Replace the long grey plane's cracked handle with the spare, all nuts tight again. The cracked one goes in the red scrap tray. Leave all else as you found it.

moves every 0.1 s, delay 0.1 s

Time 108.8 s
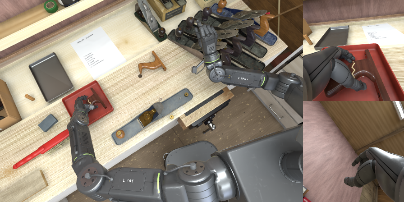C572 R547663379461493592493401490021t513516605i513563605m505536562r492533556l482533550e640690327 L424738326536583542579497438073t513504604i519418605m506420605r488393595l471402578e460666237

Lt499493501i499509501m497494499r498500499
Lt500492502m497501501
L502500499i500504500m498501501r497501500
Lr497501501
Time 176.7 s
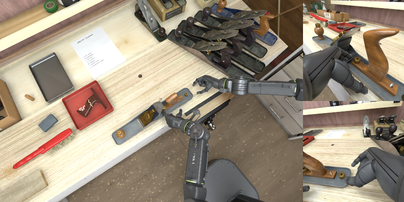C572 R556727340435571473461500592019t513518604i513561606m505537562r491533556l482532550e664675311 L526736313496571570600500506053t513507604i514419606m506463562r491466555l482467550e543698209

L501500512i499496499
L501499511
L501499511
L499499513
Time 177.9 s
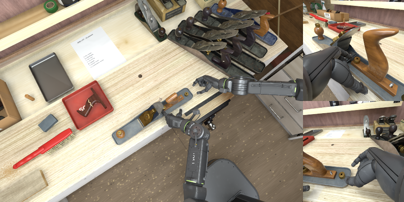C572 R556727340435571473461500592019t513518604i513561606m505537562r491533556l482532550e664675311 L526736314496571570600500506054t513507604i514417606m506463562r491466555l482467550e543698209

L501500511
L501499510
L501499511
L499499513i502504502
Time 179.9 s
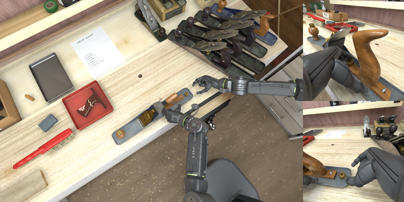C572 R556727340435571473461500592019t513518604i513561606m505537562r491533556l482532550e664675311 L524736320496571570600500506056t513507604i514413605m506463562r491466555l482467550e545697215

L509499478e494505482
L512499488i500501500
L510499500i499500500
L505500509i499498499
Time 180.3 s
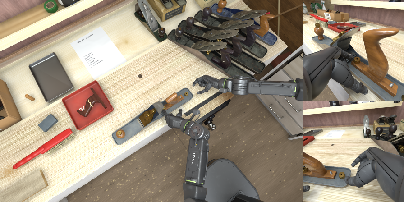C572 R556727340435571473461500592019t513518604i513561606m505537562r491533556l482532550e664675312 L525736314496571570600500506053t513507604i515420607m506463562r491466555l482467550e543698209

L501500512i499497499
L501499512i500499499
L501499513
L498500515i504499500
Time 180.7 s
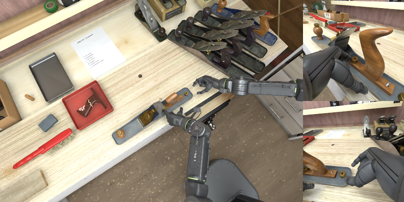C572 R556727340435571473461500592019t513518604i513561606m505537562r491533556l482532550e664675311 L526735316495571570600500507055t513507604i509416605m506463562r491466555l482467550e544698212

L494501515
L490500504i506500500
L488500492i507501500
L491499487i506502500
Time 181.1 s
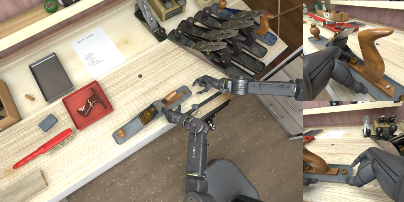C572 R556727340435571473461500592019t513518604i513561606m505537562r491533556l482532550e664675311 L524736319495571570600500507055t513507604i512415605m506463562r491466555l482467550e545697215

Li503499499
Li498497499
hold
Li497496499
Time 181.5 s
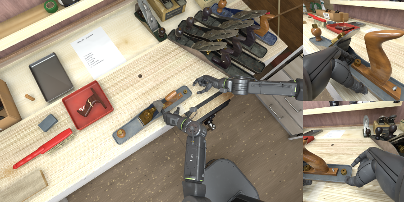C572 R557727340435571473461500592019t513518604i513561606m505537562r491533556l482532550e664675312 L522736316496571570600500506053t513507604i515418606m506463562r491466555l482467550e543697211

hold
hold
L507499492
L514499487e499504491
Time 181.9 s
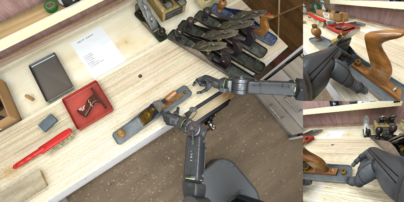C572 R556727340435571473461500592019t513518604i513561606m505537562r491533556l482532550e664675311 L522736316496571570600500506055t513507604i513415605m506463562r491466555l482467550e543697211

L515499491
L511499501
L505500509
L501500511
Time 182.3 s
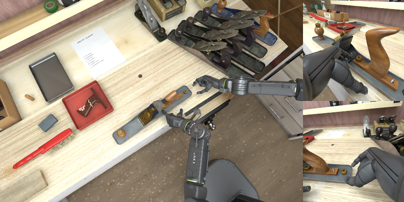C572 R556727340435571473461500592019t513518604i513561606m505537562r491533556l482532550e664675311 L526736314496571570600500506055t513507604i513415605m506463562r491466555l482467550e543699209

L500499510
L501499509
L498498510
L494499511i502502501
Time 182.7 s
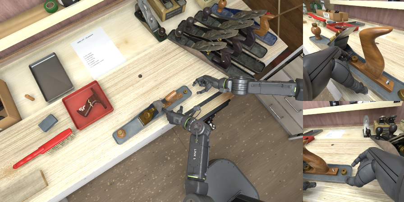C572 R556727340435571473461500592019t513518604i513561606m505537562r491533556l482532550e664675312 L526736318496571570600500506056t513507604i510413604m506463562r491466555l482467550e545698213

L490500502i504502501
L488500490i504505502
L491500485i504505502
hold
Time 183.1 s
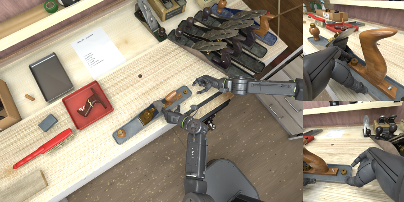C572 R556728340435571473461500592019t513518604i513561606m505537562r491533556l482532550e664675311 L523736319496571570600500506054t513507604i513416605m506463562r491466555l482467550e544697214

L498499494i500497499
Li498496499
hold
hold
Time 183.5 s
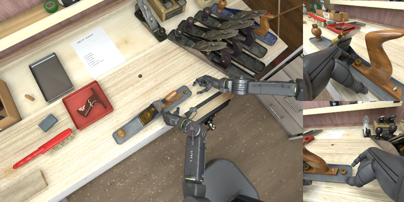C572 R557727340435571473461500592019t513518604i513561606m505537562r491533556l482532550e664675312 L522736316496571570600500506054t513507604i513417606m506463562r491466555l482467550e543698211

hold
L507499497500498500500
L513499496500496500500e505501504
L514499501
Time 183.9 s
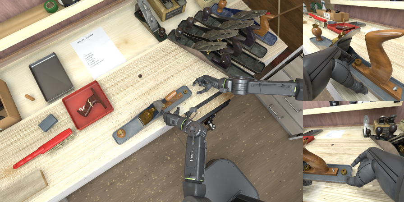C572 R556727340435571473461500592019t513518604i513561606m505537562r491533556l482532550e664675312 L523736316495571570600500507055t513507604i512415605m506463562r491466555l482467550e543698211

L510499507
L504499510
L500499510
L500499510
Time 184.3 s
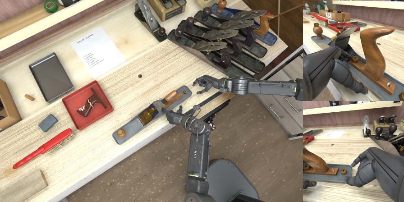C572 R557727340435571473461500592019t513518604i513561606m505537562r491533556l482532550e664675311 L526736318494571570600500509056t513507604i511414605m506463562r491466555l482467550e545698214

L501499511
L499499513i503504502
L496499512i504506502
L492499501i505508503
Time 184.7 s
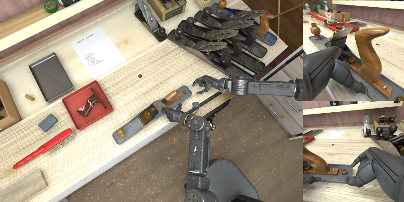C572 R556727340435571473461500592019t513518604i513561606m505537562r491533556l482532550e664675311 L524736321493571570599500510058t513507604i510409603m506463562r491466555l482467550e547696218

L491500487i503509503
L500500478i501506502
L509500477
L513499488i499501500
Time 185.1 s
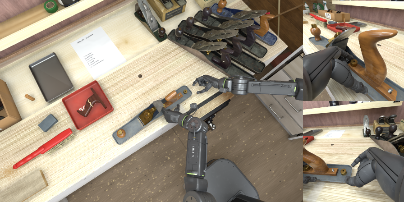C572 R556728341435571473461500592019t513518604i513561606m505537562r491533556l482532550e664675312 L523736318494571570600500509053t513507604i515418606m506463562r491466555l482467550e545697215

L510499500i499500499
L504499509i498497499
L500500512i498496499e502493514
L500499512i500497499
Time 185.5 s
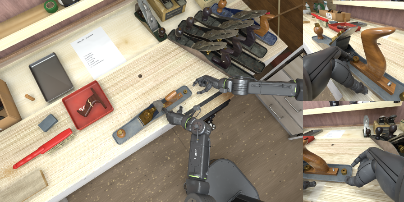C572 R557727340435571473461500592019t513518604i513561606m505537562r491533556l482532550e664675311 L526736317493571570600500510054t513507604i511417606m506463562r491466555l482467550e546698214

L500500512i502498499
L498500514i505500500
L495500514
L492499503i506504502
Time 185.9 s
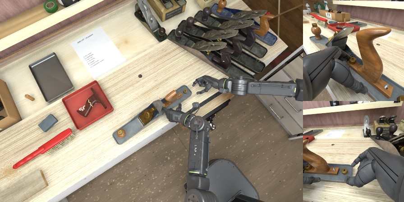C572 R556727340435571473461500592019t513518604i513561606m505537562r491533556l482532550e664675311 L525736320493571570599500511057t513507604i509412603m506463562r491466555l482467550e547696218

L491498490i506505502
L493499486i504504501
hold
L498499494i501498499
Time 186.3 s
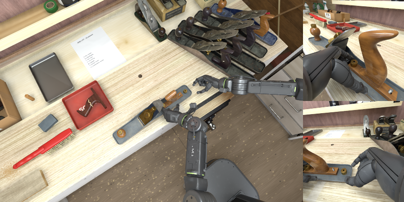C572 R557727341435571473461500592019t513518604i513561606m505537562r491533556l482532550e664675311 L522736319494571570600500509053t513507604i515419606m506463562r491466555l482467550e545696216

Li498496498
Li497495498
hold
R496504501500499500500 L500499498
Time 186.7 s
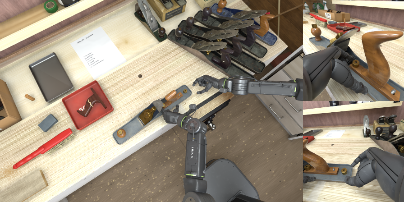C572 R557727340435571473461500592019t513518604i513561606m505537562r491533556l482532550e664675311 L521736319494571570600500509053t513507604i514419606m506463562r491466555l482467550e544697215

R487512504500497500500 L500498495
R480519506500496500500 L500495489
R476523506500497500500 L500492481501500500500
R479521504501498500500 L498486470
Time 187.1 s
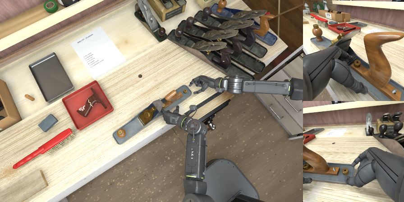C572 R552732342436571470458501591019t513518604i513561606m505537562r491533556l482532550e658675311 L522735317494571570600500509053t513507604i513418606m506463562r491466555l482467550e544697213

R484517499 L496479457502500500500e479503459
R489513497 L494472447503500500500e474499450
R493510495 L493468441504500500500e473496444
R495507496 L494471446e478493449
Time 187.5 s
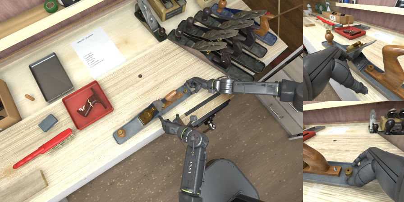C572 R547738342436571469457500590019t513518604i513561606m505537562r491533556l482532550e648675309 L520729305494570571600500509053t513507604i513418606m506463562r491466555l482467550e538698201

L495477457502500501500e484493460
L497485472
L498492486501500500500
R501501499
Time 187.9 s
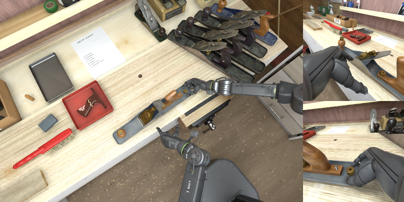C572 R545739342436571470457500590019t514518604i513561606m505537562r491533556l482532550e645675308 L518720289493568573600500509053t513507604i513418606m506463562r491466555l482467550e532696186

Rt498500500i499500499
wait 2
Ri499500500
Rt498502500
Rt499507499i500495500m500500499r500501499 L501500500
Rt500513497i502489498m500500497r500500497l501500498
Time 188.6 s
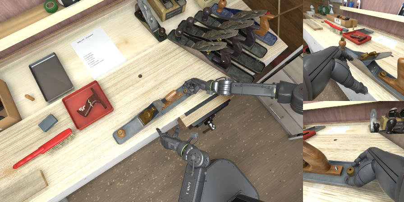C572 R545739342436571470457500590019t514518604i512561605m505537562r491533556l482532550e645675308 L518720288494567574600499509053t513507604i513418606m506463562r491466555l482467550e531696184

Rt500514497i502486497
Rt500506499i501493499m500500497l501500498
Rt498497501i499503501m500500497r500500498l501500498
Rt498496501i499505501l500500498
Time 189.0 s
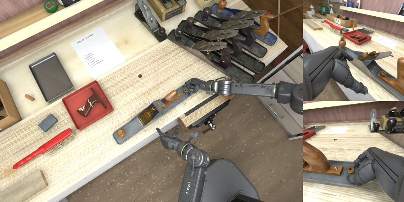C572 R545740342436571470457500590008t514525603i514554604m505537559r492533553l483532548e645675308 L518720289494567574600499509053t513507604i513418606m506463562r491466555l482467550e531696184

Rm500499500r500501499l500501499
Rt499500500i499500500m500500502r500501501l500501501
Rt499506499i500494499m500500502 L501500500
Rt500511497i501488497m500500499r500501499l500500499
Rt500513497i501487497m500500497r500500498l500500498
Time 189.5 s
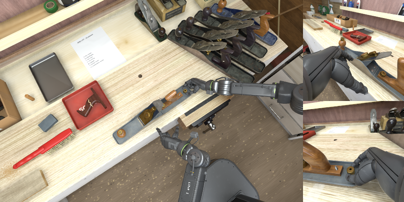C572 R545739342436571470457500590008t514525604i513555605m505537559r492534553l482533548e645675308 L518720289494567574600499509053t513507604i513418606m506463562r491466555l482467550e531696184

Ri502488497
Rt500512497m500500497r500500498l500501498 L501499499
Rt500513496i502487496r500500498
Rm500500498l500501498
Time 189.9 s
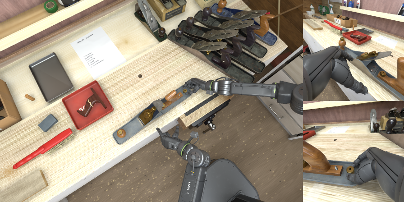C572 R545740342436571470457500590006t514527604i514554605m505537555r492534550l482534545e645675308 L518720289494567574600499509053t513507604i513418606m506463562r491466555l482467550e531696184

Rm500501498r500501498
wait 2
R502499498
R502497498r500501499l500501499
R502494498
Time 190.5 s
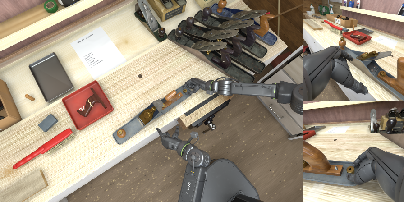C572 R545739342436571470457500590006t514527604i513554605m505538553r492535548l482535543e645675308 L518720289494567574600499509053t513507604i513418606m506463562r491466555l482467550e531696184

R502490498t500510497i501489497
R500487496t501506499i501494499
R497486494t501504499i500495499l501499501
R495488493m500500501r500500501
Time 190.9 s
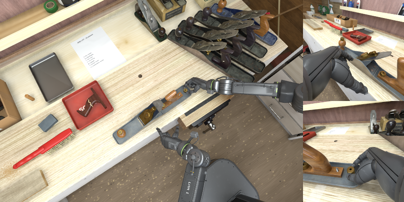C572 R545737342436571470457500590007t513526604i513555605m505538553r492536547l481536542e647675309 L518720289494567574600499509053t513507604i513418606m506463562r491466555l482467550e531696184

R494492493
R495495494l500500501
R498497496499500500500t501506499i501493499m500500501
hold
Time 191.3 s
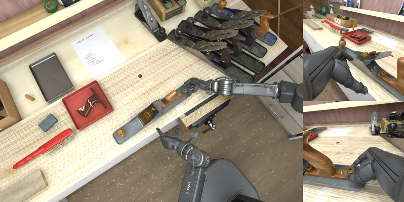C572 R543734340436571470457500590007t513526604i513555605m505538554r492536548l482535544e647675308 L518720289494567574600499509053t513507604i513418606m506463562r491466555l482467550e531696184

hold
hold
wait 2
R498498497
R495497495
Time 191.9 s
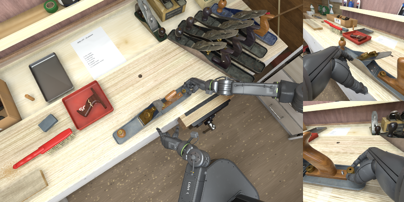C572 R543734340436571469457501590007t513526604i513554606m506537554r492536548l482535544e647675309 L518720289494567574600499509053t513507604i513418606m506463562r491466555l482467550e531696184

R491497492
R488497490
R489498491
R491498493
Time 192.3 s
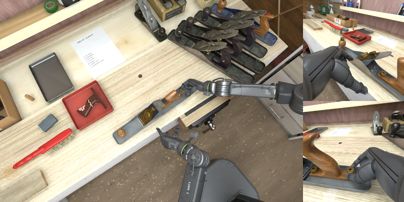C572 R540733338436571469457501590007t513526604i513554606m506537554r492536548l482535544e645675308 L518720289494567574600499509053t513507604i513418606m506463562r491466555l482467550e531696184

R495500495
R499501497
hold
R502502499
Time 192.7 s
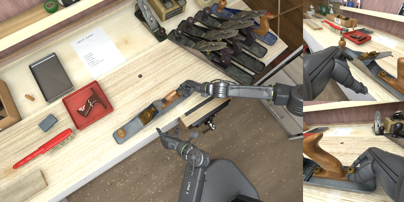C572 R538734336436571469457501590007t513526604i513554606m506537554r492536548l482535544e642676306 L518720289494567574600499509053t513507604i513418606m506463562r491466555l482467550e531696184

R502501498
R501501497
hold
R500501498
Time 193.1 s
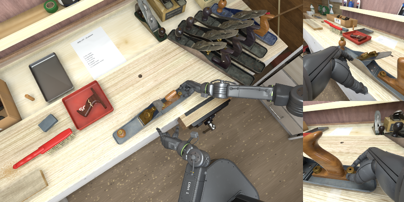C572 R538734336436571469457501590007t513526604i513555606m506537554r492536548l482535544e642676306 L518720289494567574600499509053t513507604i513418606m506463562r491466555l482467550e531696184

R500501500
hold
R501501500t501507498i501492497r500499501
R502502499
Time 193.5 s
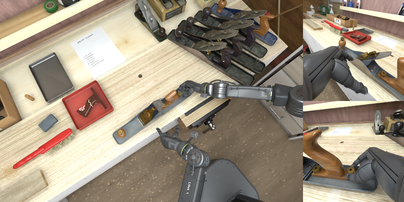C572 R537735336436571469457501590007t513526604i513554606m506537554r492536548l482535544e641676306 L518720289494567574600499509053t513507604i513418606m506463562r491466555l482467550e531696184

R502502498
hold
hold
Rt501509498
Rt501510498i502491498r499501499
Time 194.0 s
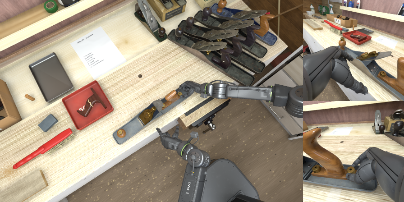C572 R538736336436571469457501590007t514526604i513554605m506538554r492535549l482535544e641677306 L518720289494567574600499509053t513507604i513418606m506463562r491466555l482467550e531696184

Rt501511497i502489497m500500499l500500499
R502500498500503500500t500506499i500494499r500500499
R504500498501507500500t500499500i499500500m500500501r501499501l500500501
R505499498501512500500i500501500m500500501l500500501
R506499499501514499500t500498500i500501500
R507497499500515499500t500497500i500501500e505518489
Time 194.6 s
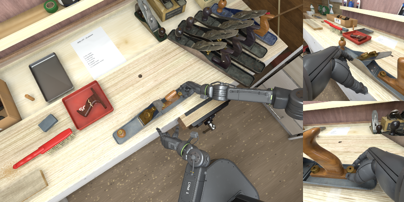C572 R538736336435571474463500593008t514526605i512556606m506537555r492535549l482535544e644681304 L518720289494567574600499509053t513507604i513418606m506463562r491466555l482467550e531696184

R507497498501515499500t500496500i500502500e503515490
R507498496501516499500t499490500i500508500m500499502r500500502l501499502e502514489
R506499495501516499500t499486500i500514500m500499503r500498503l501499503
R506499494500515499500t499485500i500514500m500499506l500500503
